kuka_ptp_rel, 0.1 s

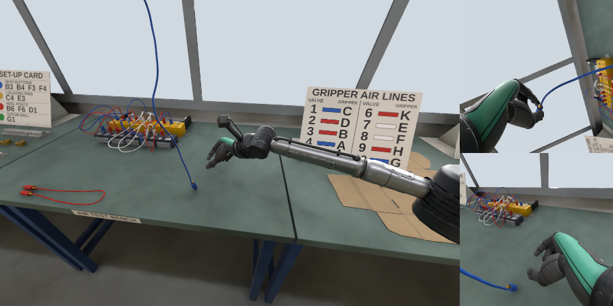R joints 91 34 -85 93 59 -39 83, 628 42 87, 0 66 -75, 100 0 0, 17, tips 15 25 124, 15 69 126, 7 43 74, -10 40 66, -21 39 60. L joints 154 28 -105 80 66 -71 -13, 649 174 523, 61 72 -34, -76 64 0, 3, tips 15 -34 124, 16 -60 126, 7 -45 64, -10 -43 57, -22 -41 52. Torso joints 171. Base. Camera 191 -4 429, 81 -4 -58, -4 -100 1

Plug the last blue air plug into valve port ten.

R: GRIP(16.3)
L: GRIP(0.0)
